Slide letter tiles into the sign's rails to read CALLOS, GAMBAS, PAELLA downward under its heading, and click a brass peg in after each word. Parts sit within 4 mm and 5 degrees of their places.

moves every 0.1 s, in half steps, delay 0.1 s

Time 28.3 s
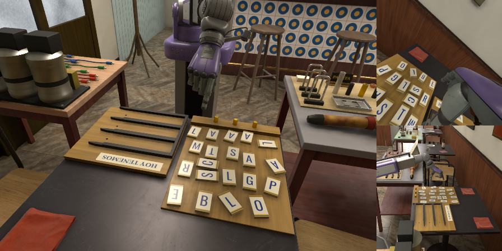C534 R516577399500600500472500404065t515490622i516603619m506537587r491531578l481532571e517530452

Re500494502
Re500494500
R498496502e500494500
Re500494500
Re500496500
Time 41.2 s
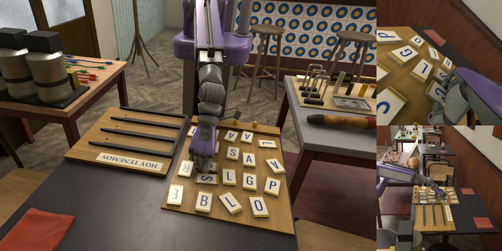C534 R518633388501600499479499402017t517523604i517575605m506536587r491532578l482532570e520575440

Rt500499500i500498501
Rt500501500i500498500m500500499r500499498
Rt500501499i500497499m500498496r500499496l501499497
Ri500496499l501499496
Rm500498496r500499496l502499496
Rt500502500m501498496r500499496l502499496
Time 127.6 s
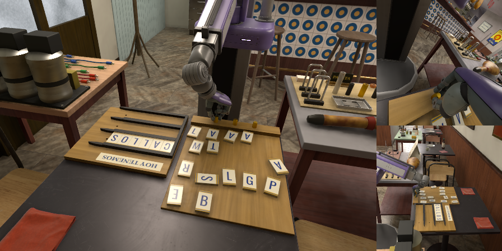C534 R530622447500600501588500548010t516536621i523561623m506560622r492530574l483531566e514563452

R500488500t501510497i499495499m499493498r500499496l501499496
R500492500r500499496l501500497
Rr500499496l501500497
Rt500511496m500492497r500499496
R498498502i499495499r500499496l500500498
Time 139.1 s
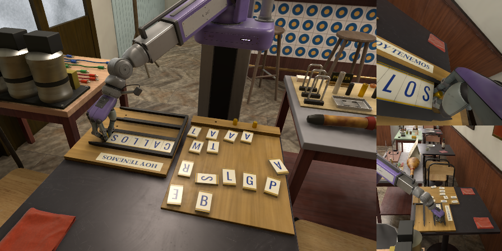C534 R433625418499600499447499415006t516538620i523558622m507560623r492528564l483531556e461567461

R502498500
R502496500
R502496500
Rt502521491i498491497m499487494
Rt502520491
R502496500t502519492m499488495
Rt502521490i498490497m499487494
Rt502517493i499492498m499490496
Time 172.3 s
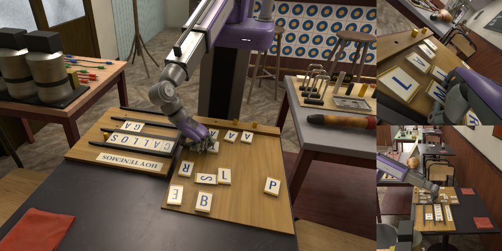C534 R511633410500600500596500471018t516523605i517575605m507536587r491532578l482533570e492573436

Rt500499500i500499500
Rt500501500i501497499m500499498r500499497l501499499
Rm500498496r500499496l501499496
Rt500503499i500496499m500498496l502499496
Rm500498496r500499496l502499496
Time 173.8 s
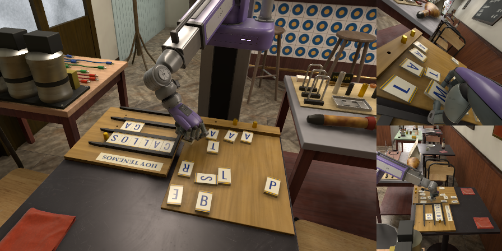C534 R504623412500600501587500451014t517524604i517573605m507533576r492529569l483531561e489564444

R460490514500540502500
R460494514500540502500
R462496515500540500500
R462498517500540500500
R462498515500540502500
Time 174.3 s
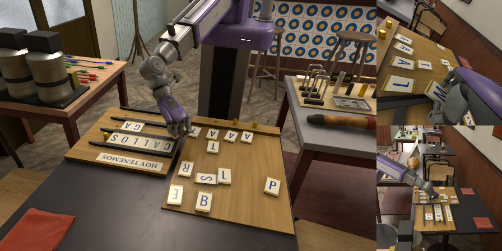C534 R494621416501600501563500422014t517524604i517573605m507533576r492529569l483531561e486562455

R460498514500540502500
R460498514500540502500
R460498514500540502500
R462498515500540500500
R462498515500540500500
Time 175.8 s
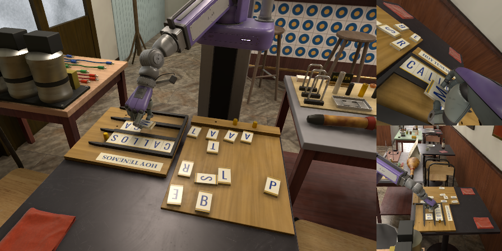C534 R464621427501600500460500408014t517524604i517573605m507533576r492529569l483531561e485561472

R460498514502540500500
R462498515502542500500
R460498514500542502500
R460498514500540502500
R460500514502540502500
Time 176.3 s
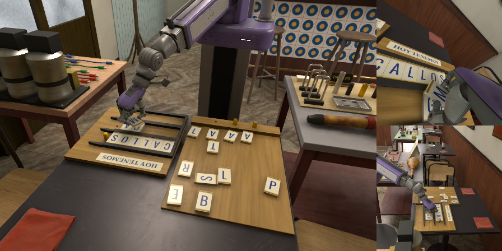C534 R454620430501600500430500428014t517524604i517573605m507533576r492529569l483531561e484561471

R462500515502540500500
R463498513502540500500
R460498514502542500500
R460500514502542502500
R460500514502540502500
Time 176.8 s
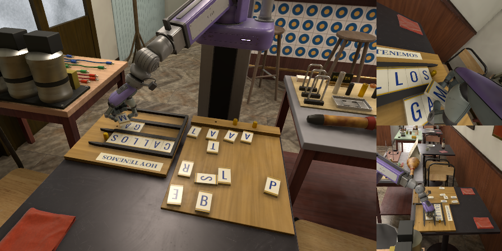C534 R444620434501600500409501458014t517524604i517573605m507533576r492529569l483531561e481561467

R460500514502540500500
R460500514500540500500
R462504515500540500500
R462508515502540500500
R463512513502538502500
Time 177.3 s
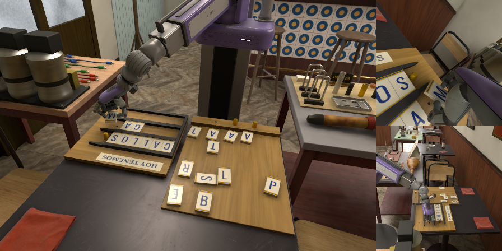C534 R433621437501600500400501493014t517524604i517573605m507533576r492529569l483531561e475562461

R467516510502534502500
R478520510502526500500
R484520507500518500500
hold
R498502502
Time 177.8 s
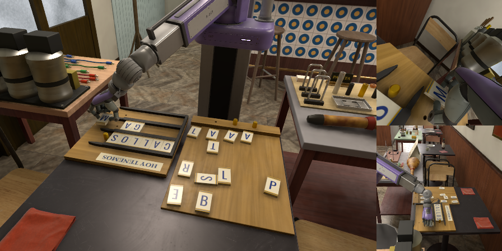C534 R426626440500600500402500520014t517524604i517573605m507533576r492529569l483531561e469567456

hold
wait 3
R500498498
hold
hold
hold
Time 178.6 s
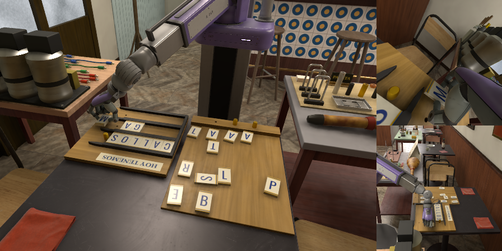C534 R426626440500600500402500521014t517524604i517573605m507533576r492529569l483531561e469567455

R504506503
R504516503
R504518503500502500500
R502514500t501503500i500498500
R504506501t500501500i500499500r500500499
R506500499t500499500i500501500r500500499l499500500
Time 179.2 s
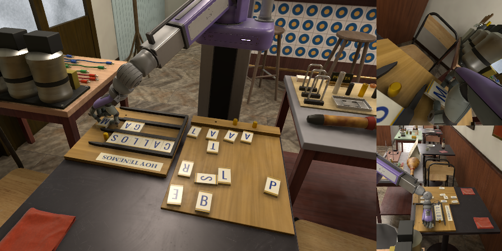C534 R426629440500600500402500521014t517524604i517573605m507533576r492529569l483531561e469570455

R511498498r499500500l499500500
R515498497500500498500i500501500r499500500l501500500
R519496498498500491500t500499501i500501500r500500501l501500500
R521492498495500483500t500498501i500502500r501500500
R521492498494500478500
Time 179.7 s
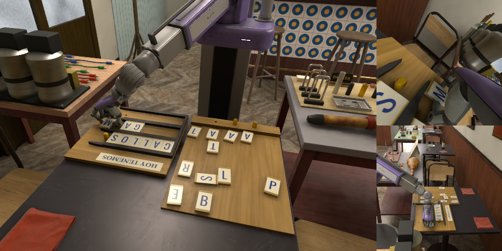C534 R429630439502600500402502521016t517522604i517574605m507533576r491529570l483531561e471569455

R526492495496500479500
R545494491498498487500
R566496487499500494500
R572498486
R564498486
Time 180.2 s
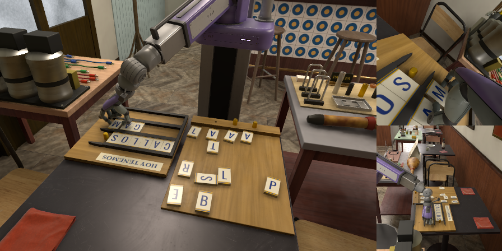C534 R440628437516599497404516521019t517521605i517576605m507533576r492529570l483531561e474565455

R538500493t499500500
R515500499
hold
Ri500500499
R500496500
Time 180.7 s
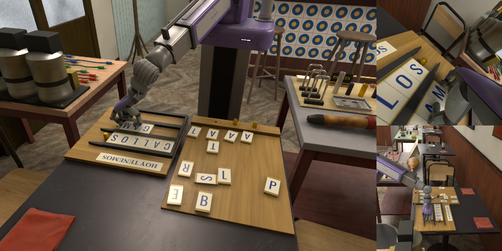C534 R449628435516599497404516521019t516521605i517576605m507533576r492529570l483531561e482565454

R500482498
R508468491t500499500m500500501l500500501
R527464469500500502500i500500501m500501505r500501503l499501504
R548470442501500504500m500502508l499501505
R563478423501498504500m500503508l500501505
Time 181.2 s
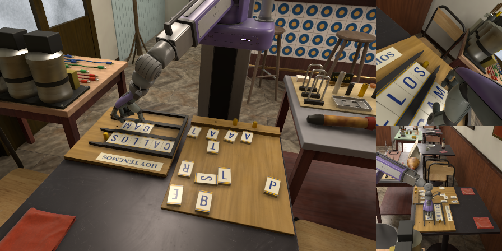C534 R452622431515599497404515521020t516520605i517576605m507533579r492529571l482531563e484561452

R568488416501498504500r499501505l500501506
R570496416499500504500m500502503r499501503l500501502
R573498413499500504500r499501503l500501502
R573498413501500504500r500501502l500501502
R570498414501500504500l500500503
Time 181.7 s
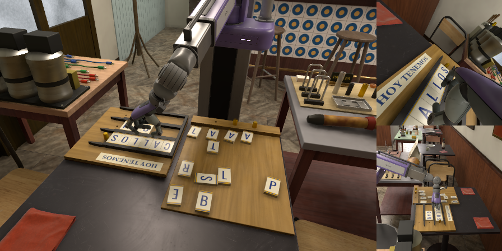C534 R470620409510599498403510521022t516520605i517576605m507536586r491531577l482532568e499560432

R570500414
R570500416499500504500
R570498416
R570498414501498504500
R570498414501498504500
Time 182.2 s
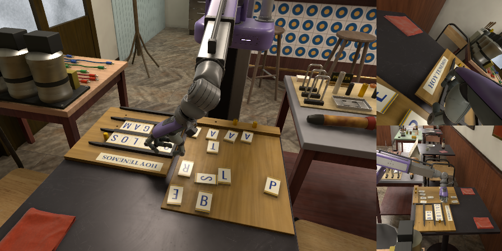C534 R489620386506600499402506521022t516520605i517576605m507536586r491532578l482532570e516562410

R570498416499500504500
R570500416499500504500
R570504416
R565514423501500504500
R557522432
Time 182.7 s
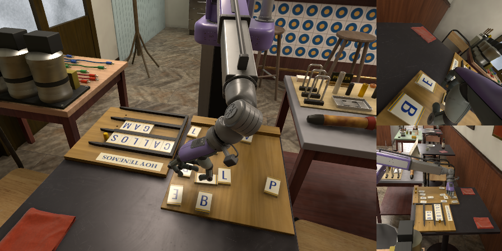C534 R507621364502600500402502521022t516520605i517576605m507536586r491532578l482532570e533564388

R538526453
R521524476
R507514493
R502504500
hold
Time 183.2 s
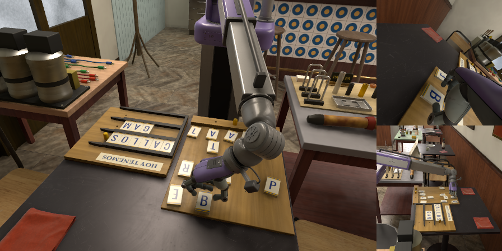C534 R514627355501600501402500521022t516520605i517576605m507536586r491532578l482532570e542570377

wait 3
R498496502
R497496504500500502500
R497496504
hold
hold
R498512502
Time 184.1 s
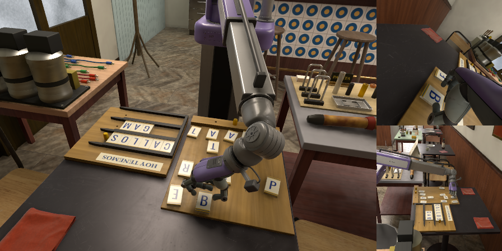C534 R514627355500600500402500521022t516520605i517576605m507536586r491532578l482532570e542570377

R500524502498498498500
R500526502
R500522502
R498514502
R498508502
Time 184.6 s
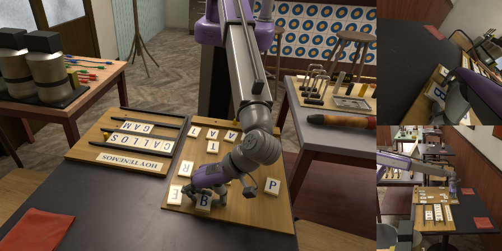C534 R514633355501600500402501520022t516520605i517576605m507536586r491532578l482532570e542574377

R500506502500500500500
Rt501501500i500499501
R500504502t501504499i500496501
hold
Rt500504499i500496501
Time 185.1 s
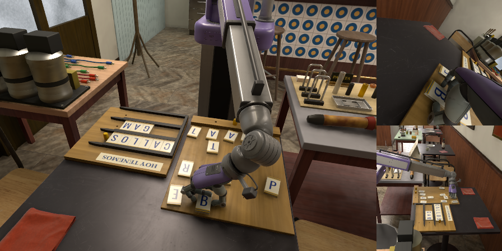C534 R514633355500600500402500520019t517522605i517575605m507536586r491532578l482532570e542575377

Rt500504499i500496500
Rt500501500i500495501
Ri500498500r500500499
Rt500501499i500497499m500498496r500499496l501499497
Rl502499496
R502502500t500503499i500496499m500498496r500499496
Rm500498496r500499496l501499496
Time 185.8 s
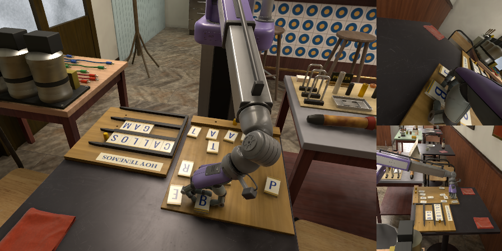C534 R514633355500600500402500520016t517524604i517574604m507535583r491531576l482531568e542575377

Rm500498496r500499496
R500500502i500497500m500499496r500499496l501500497
Rm500499497r500499496
Rm500500497r500499496l501501498
R500498502
R500492502
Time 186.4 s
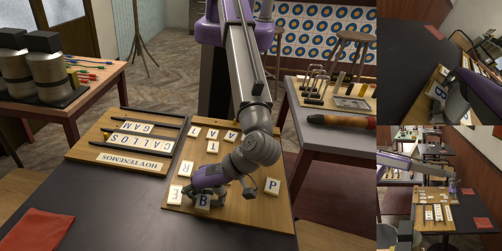C534 R514633355500600500402500520014t517524604i517573604m507533577r492529570l483531562e542575377

R500484502
R500474502
R497470505500498500500
R487464514500488500500
R477460522500478500500
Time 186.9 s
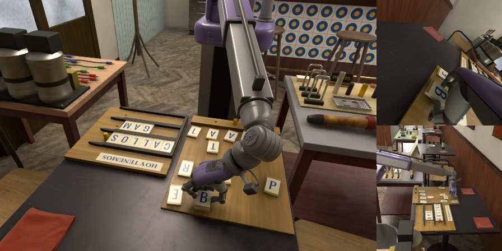C534 R514629355500600500402500520014t517524604i517573605m507533576r492529569l483531561e542571378

R467464532500468500500
R462472537498464500500
R459480539498462500500
R459486539500460500500
R459492539500460500500
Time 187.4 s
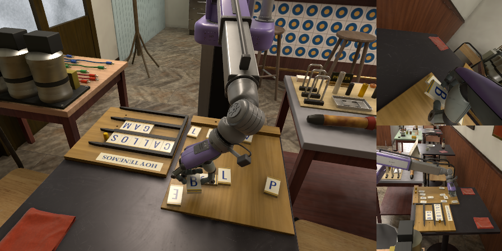C534 R506621362501600500400501492014t517524604i517573605m507533576r492529569l483531561e534564393

R459494539498460500500
R459496539498462500500
R459498539500462502500
R459498539500460502500
R459498539498460500500
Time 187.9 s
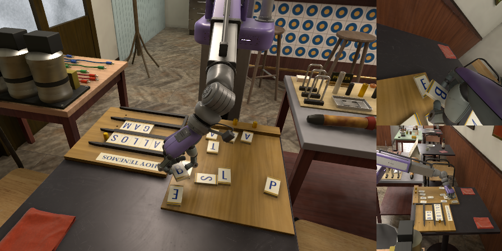C534 R496620372500600500409501458014t517524604i517573605m507533576r492529569l483531561e523563411

R461498539498460500500
R459498539500460500500
R459498539500462500500
R459498539500462500500
R459498539498460500500
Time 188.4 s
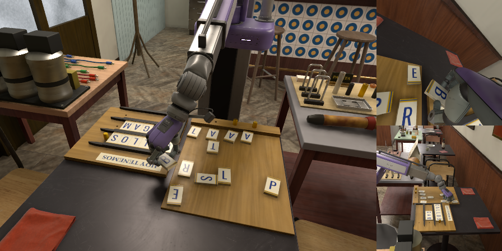C534 R486621381500600500430500429014t517524604i517573605m507533576r492529569l483531561e509562427

R459500539498460500500
R459500539500460500500
R459498539500460500500
R459496539500460500500
R461498539500460500500
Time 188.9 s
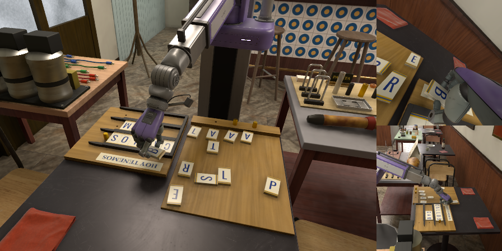C534 R475621391501600500459500409014t517524604i517573605m507533576r492529569l483531561e493562440

R459498539500458500500
R462498537500460500500
R462498537500460500500
R462500537500460500500
R460500537500460500500
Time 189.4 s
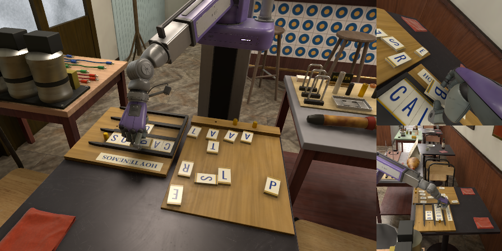C534 R465621401501600500494500400014t517524604i517573605m507533576r492529569l483531561e476562448

R460498537500460500500
R459498539500460500500
R461500539500460500500
R462500537500460500500t501503499i500497499r500501498
R460500537500460500500
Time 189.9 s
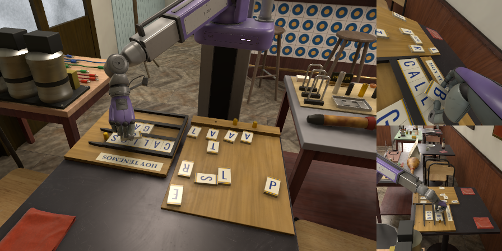C534 R455621410501600499530499404014t517524604i517573605m507533576r492529569l483531561e459563454

R459498539502460500500
R460498537502460500500
R462498537500460500500
R462498537500462500500
R460498537502460500500
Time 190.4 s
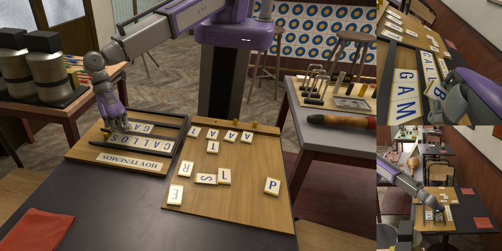C534 R445621420500600499561499421014t517524604i517573605m507533576r492530569l483531561e443563456

R460500537502460500500
R462500537500460500500
R462500537500462500500
R462502537502462500500
R462508537502460500500
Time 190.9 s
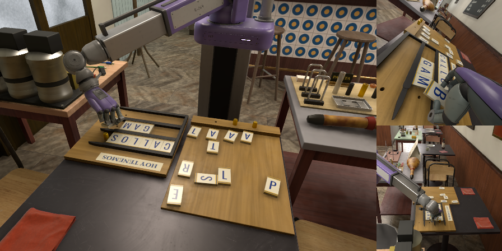C534 R435621429500600499585499448014t517524604i517573605m507533576r492530569l483531561e428564456

R462512535502462500500
R467516532500466500500
R477520524500474500500
R485522515502484500500
R493514507
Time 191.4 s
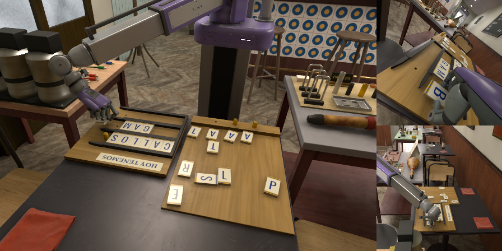C534 R426625438501600499597499476014t517524604i517573605m507533576r492530569l483531561e417568455

hold
hold
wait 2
R502500500
R504500499
hold
